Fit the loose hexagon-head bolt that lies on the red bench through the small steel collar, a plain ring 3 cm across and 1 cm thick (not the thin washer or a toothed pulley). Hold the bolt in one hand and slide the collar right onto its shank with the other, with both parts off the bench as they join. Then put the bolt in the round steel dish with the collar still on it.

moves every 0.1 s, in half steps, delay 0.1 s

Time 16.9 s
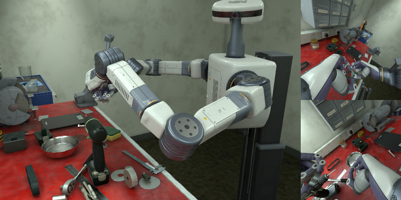C517 R449578499489552415407524527000t518539606i519550608m506546561r490544555l478543550e503563611 L456558490525559577597486479014t517475607i518436609m506456563r490458556l478459551e520571401

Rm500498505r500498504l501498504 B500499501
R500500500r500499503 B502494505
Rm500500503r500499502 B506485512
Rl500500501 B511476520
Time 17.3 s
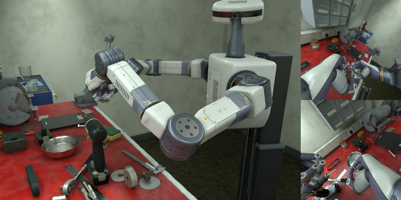C517 R449578499490552415406524526000t518538606i519550608m506544566r490542559l479540554e500563612 L456558490524559577597486480014t517475607i518436609m506456563r490458556l478459551e521571402

Rr500500501 B514467527
B516458534
B518451539
B519445544
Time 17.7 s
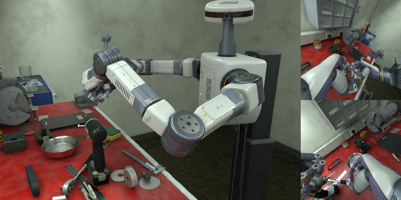C517 R443578501497552415405524518000t518538606i519550608m507544567r490542560l478540554e483563618 L450558492518559579598486489014t517475607i518436609m506456563r490458556l478459551e523571411

B518439548
Rm500500501 B518435551
B517431553
B513429554
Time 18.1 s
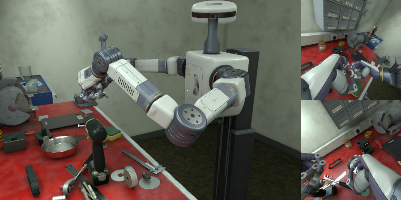C517 R435578504509552415403524504000t518538606i519550608m507544568r490542560l478540554e457563626 L444558497506559580599486503014t517475607i518436609m506456563r490458556l478459551e527571427

B510430553
B508432552
B505435549
B502439546
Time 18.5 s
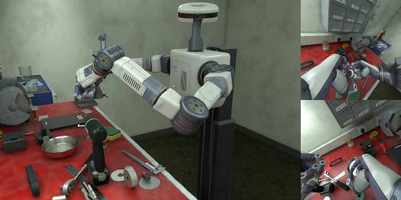C517 R429578509522552417404524489000t518538606i519550608m507544568r490542560l478540554e434563633 L439558503494559580597486518014t517475607i518436609m506456563r490458556l478459551e533571447

B500446541
B498453536
B497462530
B498470524
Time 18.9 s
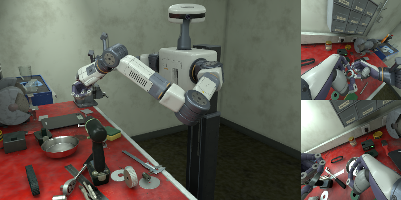C517 R427578514532552420406524478000t518538606i519550608m507544568r490542560l478540554e419563637 L437558509485559579595486529014t517475607i518436609m506456563r490458556l478459551e537571462

B498480516
B498490508
hold
hold
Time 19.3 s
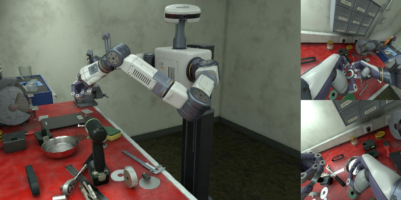C517 R427578515535552422406524474000t518538606i519550608m507544568r490542560l478540554e415563638 L437558511482559578593486533014t517475607i518436609m506456563r490458556l478459551e539571467

hold
hold
hold
Li503515491m500499500r500499500l500499500
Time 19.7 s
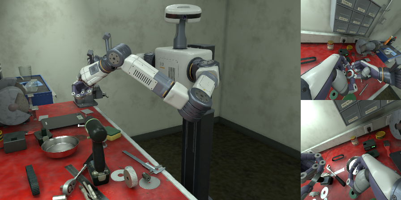C517 R427578514535552422406524475000t518538606i519550608m507544568r490542560l478540554e415563638 L438558510482559578593486533014t517475607i518436609m506456563r490458556l478459551e539571467

hold
hold
hold
hold
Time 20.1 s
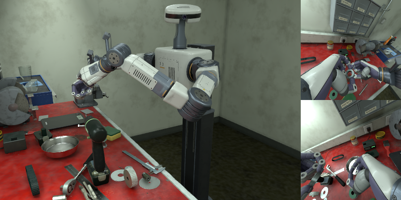C517 R427578514535552422406524475000t518538606i519550608m507544568r490542560l478540554e415563638 L438558510482559578593486533014t516475607i522437609m506455563r490457556l478458551e539571467

R493508512506492507500l501500501
R489518526512482513500t500497501i500504500m500500502r500500502
R481526541519474522500t499492501i498513501m500499503r500500503l500500503
R478530548522470525500t499487500i498518500m500499504r500501503 Lt501496497i499515491
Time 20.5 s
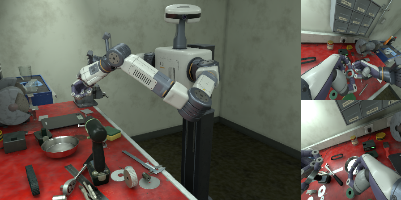C517 R426581518537558427407521469000t518537606i519552607m507544569r490542561l479540555e415561642 L438558510482559578593486533014t516475607i522437609m506455563r490457556l478458551e539571467

R474532555523468529500t500489501i498515500m500499503r500500502
R475532557522468527500t500492501m500500502r500500502l500500502
R476530561523466529500t500497500m500501502
R477530563523466529500r500499501
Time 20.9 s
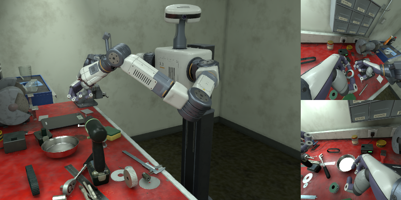C517 R421587529539574446413510451016t517525607i517569608m507543573r490542564l478540558e416559651 L438558510482559578593486533015t517475607i519436609m506455563r490457556l478458551e539571467

R475532565523466529500r500499501l501499501
R475532565521466529500
R475534564521466529500r500499501
R478536561521466529500
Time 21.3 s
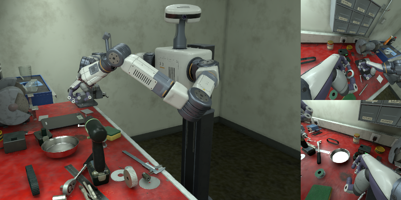C517 R416594543532588466425501433017t517524606i517570608m507543574r490541565l479539559e419558660 L438558510482559578593486533015t517475607i519437609m506455563r490457556l478458551e539571467

R479540558521466529500
R482544553521466529500
R484552546521468529500e506496519
R488554537521468529500e505502509
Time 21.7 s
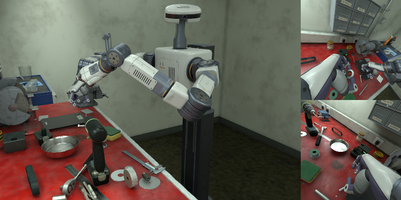C517 R411603555519597485443499418017t517524606i517570608m507543574r490540566l479539559e420558666 L438558510482559578593486533015t517475607i519437609m506455563r490457556l478458551e539571467

R493550525517474524500e501504504
R498542515513480517500
R499522504
R502508501503496503500
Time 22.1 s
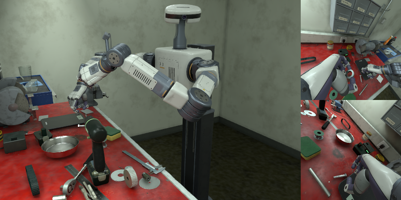C517 R409612560506600497457500410017t517524606i517570608m507543574r490540566l479539559e421559666 L438558510482559578593486533015t517475607i519437609m506455563r490457556l478458551e539571467

R500500500
hold
hold
R507514496501500502500
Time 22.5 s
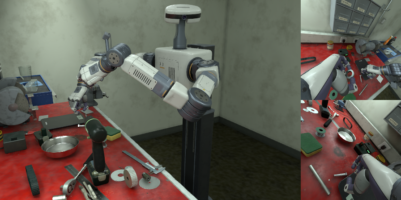C517 R409613560505600498458500409017t517524606i517570608m507543574r490540566l479539559e421559666 L438558510482559578593486533015t517475607i519437609m506455563r490457556l478458551e539571467

R513530494501500504500
R521546492501500504500
R521550492502500506500
R517548493
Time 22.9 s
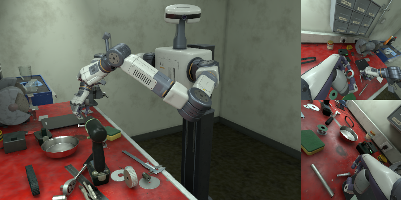C517 R412620559502600499458500409017t517524606i517570608m507543574r490540566l479539559e420562664 L438558510482559578593486533015t517475607i519437609m506455563r490457556l478458551e539571467

R513542494501500504500
R505540496
R504540499501500502500
R501534502
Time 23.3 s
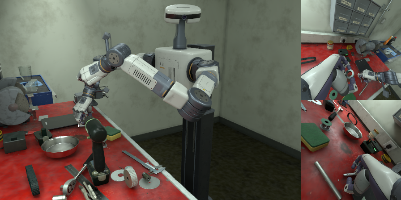C517 R414628558500600500458500409017t517524606i517570608m507543574r490540566l479539559e420565662 L438558510482559578593486533015t517475607i519437609m506455563r490457556l478458551e539571467

R500524500
hold
R500504500
hold
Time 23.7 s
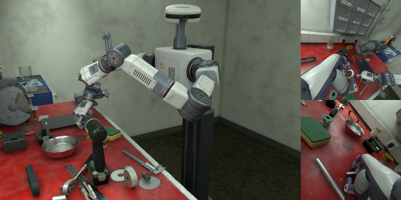C517 R414632558500600500458500409017t517524606i517570608m507543574r490540566l479539559e420567662 L438558510482559578593486533015t517475607i519437609m506455563r490457556l478458551e539571467

hold
R499500496t501505500i501495500
R499500490
R500502485i500495500
R499502484t500502500i500495500
R497500484i500495500
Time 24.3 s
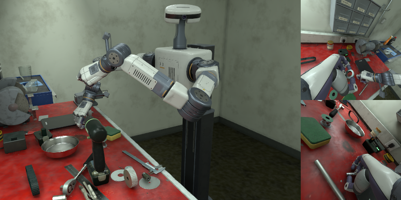C517 R414632556500600500458500409010t518529607i518565608m507543574r490540566l479539559e419567659 L438558510482559578593486533015t517475607i519437609m506455563r490457556l478458551e539571467

R496500485t499497500i500495500
R495500489i501495500
Ri501495500
R499500498i501495500
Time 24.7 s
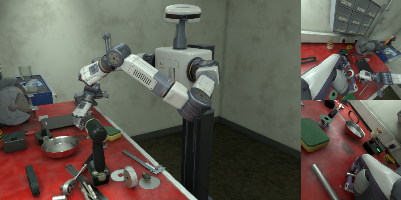C517 R413632553500600500458500409009t517527607i518559608m507543574r490540566l479539559e418568657 L438558510482559578593486533015t517475607i519437609m506455563r490457556l478458551e539571467

Rt500499500i500495500
Ri500495500
R499500498500502500500t500503499i500499499
R500496494500506500500t501506498i501497497m500500498r500500498l500500498
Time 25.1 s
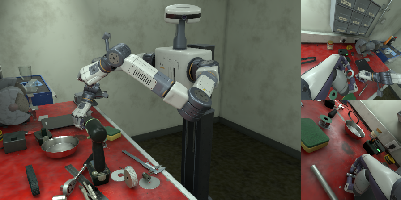C517 R413632553500600500458500409007t517526606i519553608m507543574r490540566l479539559e418568657 L438558510482559578593486533015t517475607i519437609m506455563r490457556l478458551e539571467

R503494489500512500500t500505500i500498500m499500500r499500500l500499500
R507494479500520500500t500504501r500500501l500500501
R509498473500526500500t500500501i500500501m500500501r500500501l500500501
R509500466500532500500t501503498i501497497m500500499r500501499l500501499
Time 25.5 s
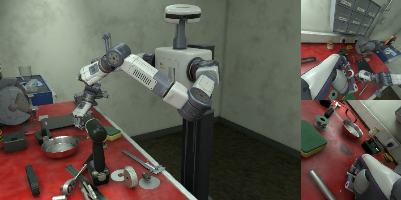C517 R414631550500600500449500414001t517532607i519552609m506543573r490540566l479539560e417569653 L438558510482559578593486533015t517475607i519437609m506455563r490457556l478458551e539571467

R510502464500534500500t501505497i502494495m500500497r500500497l501500497e492508444
R510500464500536500500l501500497
R509500466501536502500t500507497i501491495m500500497r500500497l501500497
R506502471500532500500m500500497r500500497
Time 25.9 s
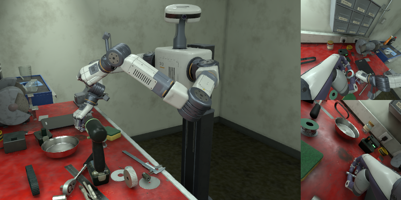C517 R416631543500600499430500428000t519533607i521553608m506543571r490540563l479539557e416571641 L438558510482559578593486533015t517475607i519437609m506455563r490457556l478458551e539571467

R505502476500526500500m500500497r500500497l500500498
R503502482502516499500m500500497r500500497l500500498
R503504489502510499500t500504498i500493496
Rt500502499i500497499m500500501r500500501l501500500
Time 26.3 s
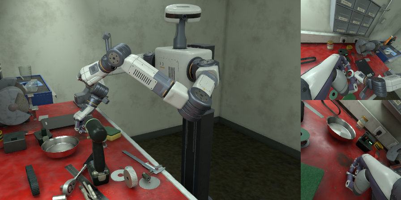C517 R417631539500600500420500440000t518533607i520553608m506543567r490540560l479539554e416572634 L438558510482559578593486533015t517475607i519437609m506455563r490457556l478458551e539571467

Rt500499500i500501500l500500502
Rt501496501i501503500
Rt501494501i501505499l500500501
Rt499487500i499516499m500500503r500500502l500500502
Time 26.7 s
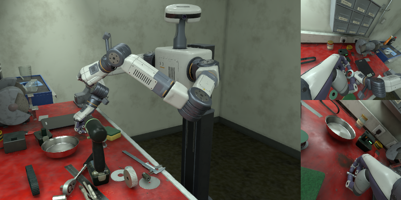C517 R417631539500600500419500441003t517531608i520555609m506543568r490540561l479539556e416572634 L438558510482559578593486533015t517475607i519437609m506455563r490457556l478458551e539571467

Rt499492499i498514499m500500504r500500503
Rt499497499m500500504r500501503
Ri498503500m500500503r500500502l500500502
Rt500502499r500500502
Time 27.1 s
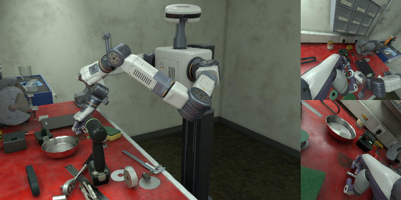C517 R417631539500600500419500441018t517523607i518569607m506543573r490540564l478539557e416572634 L438558510482559578593486533015t517475607i519437609m506455563r490457556l478458551e539571467

R498498501498500501500
R495492506495500497500l501500501
R493484510490500493500
R489478518484500488500
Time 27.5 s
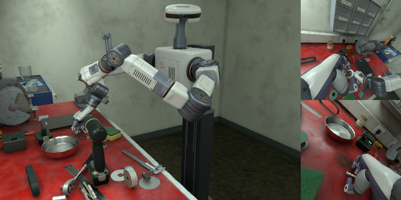C517 R416630539502600497419500441017t517524606i517570608m506543574r490540566l479539559e416572637 L438558510482559578593486533015t517475607i519437609m506455563r490457556l478458551e539571467

R485474521480500487500
R485476521482500487500
R488482516484500488500
R494490508
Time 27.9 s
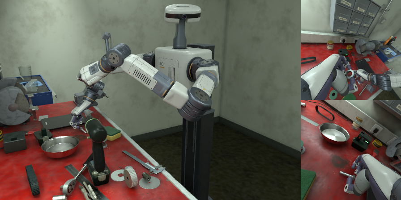C517 R414625543511598485419500441017t517524606i517570608m506543574r490540566l479539559e417571648 L438558510482559578593486533015t517475607i519437609m506455563r490457556l478458551e539571467

R499496502
hold
hold
hold
R499504502500490500500
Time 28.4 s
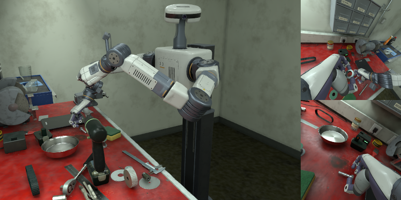C517 R414625543512598483419500441017t517524606i517570608m506543574r490540566l479539559e417571649 L438558510482559578593486533015t517475607i519437609m506455563r490457556l478458551e539571467

R497510505500482500500
R495524506500484500500
R497534503
R500534500
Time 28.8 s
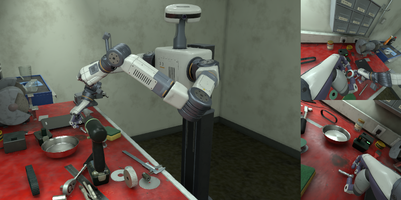C517 R413628544514598485425500434017t517524606i517570608m506543574r490540566l479539559e418572651 L438558510482559578593486533015t517475607i519437609m506455563r490457556l478458551e539571467

R502524499
hold
hold
Rm500500501
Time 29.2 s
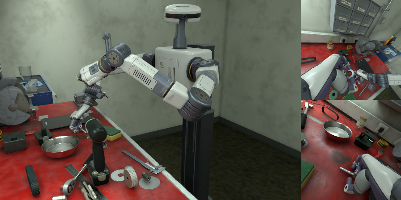C517 R413632544514598485425500434017t517524606i517570608m506543573r490540566l479539559e418573650 L438558510482559578593486533015t517475607i519437609m506455563r490457556l478458551e539571467

hold
R500502500
Rm500501501
Rt501505500i501495500
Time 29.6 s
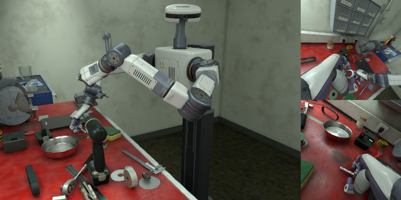C517 R413632544513598485425500434017t517524606i517570608m506543574r490540566l479539559e418573650 L438558510482559578593486533015t517475607i519437609m506455563r490457556l478458551e539571467

Rm500500501
Ri501495500
Ri500495500
Rt500501500i500495500
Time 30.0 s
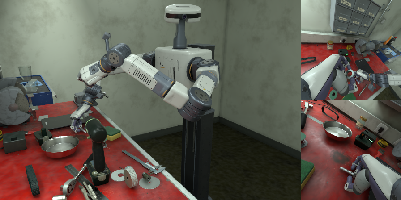C517 R413632544513598485425500434010t518529606i518565608m506543574r490540566l479539559e418573650 L438558510482559578593486533015t517475607i519437609m506455563r490457556l478458551e539571467

Rt499497500i500495500
Ri501495500
Ri501495500
Rt500498500i501495500
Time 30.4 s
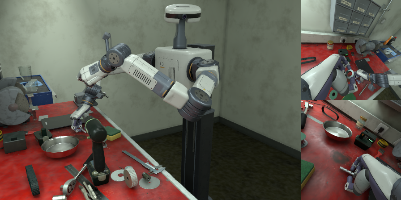C517 R413632544513598485425500434009t517527606i518559608m506543574r490540566l479539559e418573650 L438558510482559578593486533015t517475607i519437609m506455563r490457556l478458551e539571467

Ri500495500
Rt501502500i500499499
Rt501506499i501496497m500500498r500500498l500500498
Rt501510497i502493495m500500497r500500497
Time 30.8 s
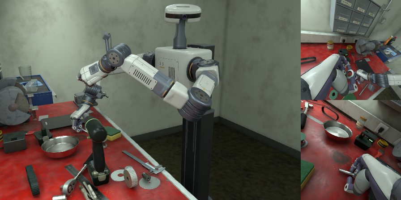C517 R413632544513598485425500434007t517527606i519555608m506543574r490540566l479539559e418573650 L438558510482559578593486533015t517475607i519437609m506455563r490457556l478458551e539571467

Rt501510496i502492494m500500497l500500497
Rt501508497i501493497m500500497r500500497 Lt498496498i502515490
Rt500508497i500491497m500500497r500500497l501501498
Ri500490496m500500497l501501498
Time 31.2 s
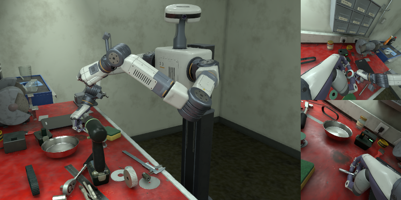C517 R413632544514598485425500434000t519534606i521553607m506543570r491540562l479539556e418573650 L438558510482559578593486533015t517475608i518437609m506455563r490457556l478458551e539571467

Rt500508495i500489493m500500497r500500497l500501498
Rt500509494m500500497l500500498
Rm500500497r500500497l500500498
Ri502489493m500500497r499501498l500500498
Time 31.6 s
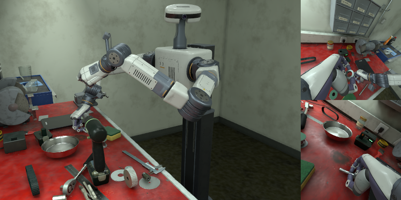C517 R413632544513598485425500434000t518534606i519553608m506543566r491540559l479540554e418573650 L438558510482559578593486533015t517475608i517437609m506455563r490457556l478458551e539571467

R498500501
R498486501497502497500m500501499r499501499l500501498 L495500504
R498468501492504494500 L492502507
R499448498487506489500m500502499r500501499l500501499 L485502513
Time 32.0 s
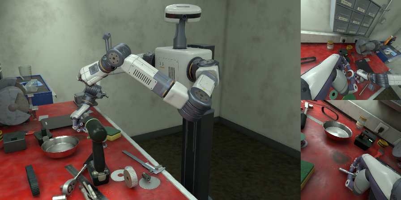C517 R413630544515598483424500435000t518535606i520553608m506544563r490541557l478541552e418573652 L437558511482559578593486533015t517475608i517437609m506455563r490457556l478458551e538571467

R499436496483508484500 L482504516502500501500
R498434494477510479500 L479504521
R496438495475514478500t500507496i501488492r500502499 L477506521504498501500
R498446492473514479500 L475502522504498501500
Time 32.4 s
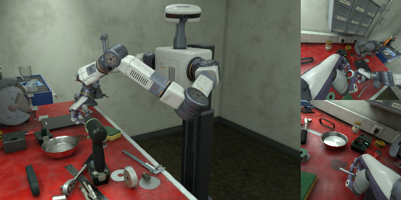C517 R413618543524592470420501439000t518535606i520553608m506545563r490542556l478542551e419570656 L434559514481558579594486532015t517475608i517437609m506455563r490457556l478458551e535572469

R498452492472514477500 L475500522504498501500
R500462492472514477500 L475498522504500501500
R500464494473516479500 L475498520506500500500
R502466493473516479500 L472498518506500500500
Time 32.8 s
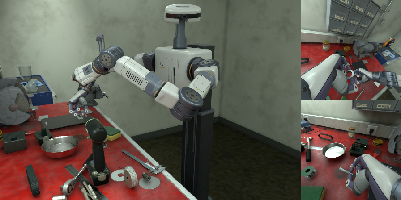C517 R414608540534581451415504447000t518535606i520553608m506545563r490543556l478542551e420571661 L429559518481555581593485532015t517475608i517437609m506455563r490457556l478458551e530572471

R503468495475516478500 L473498520506500500500
R503470497475514478500e507504519 L475498520506500500500
R506468500475516478500e509502523 L475502522
R506462505475516478500 L477506521504500501500
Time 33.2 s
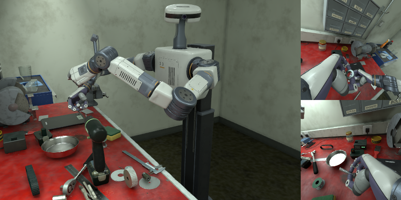C517 R414602539538565435411508456000t518535606i520553608m506545563r490543556l478542551e422572665 L423558522481552583593484532015t517475608i517437609m506455563r490457556l478458551e525572473

R506454507477518478500 L481510526504500501500
R505448511479518477500 L484514525504500501500
R506440513480518475500 L486518525504500501500
R506442513483516478500i502488491 L491518519504500501500
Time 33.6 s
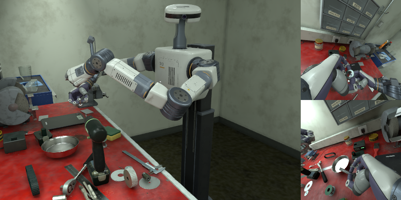C517 R415591540539548421408517465000t518535606i520553608m506545563r490543556l478542551e423572670 L419560527481549585594483531015t517475608i517437609m506455563r490457556l478458551e522574476

R503452510489512484500 L495520518
R501472504 L495526526t497495497i503516490
L496538537
R500500500499500498500 L496540537
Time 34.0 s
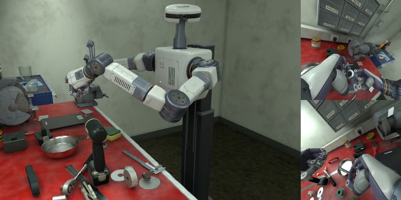C517 R416583541537539416407523470000t518535606i519553608m506545563r490543556l478542551e424571671 L418565532481548586594483531015t517475608i517437609m506455563r490457556l478458551e521577477

L498532528
L498516515
hold
hold
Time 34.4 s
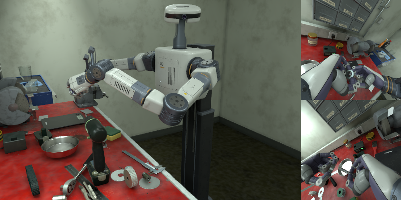C517 R416583541537539416408524470000t518535606i519553608m506545563r490543556l478542551e424571671 L417570536481548586594483531015t516475608i517437609m506455563r490457556l478458551e521580478

hold
L495502497506500500500
L489506497513500501500
L487510498515500500500
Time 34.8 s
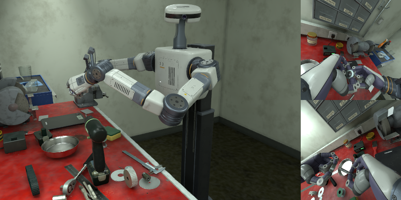C517 R416583541537539416408524470000t518535606i519553608m506545563r490543556l478542551e424571671 L416571536480545587594482530015t516475608i517437609m506455563r490457556l478458551e521581479

L487508499515502500500
L491510505
L495512512
Rt499506497i503487490 L500516515
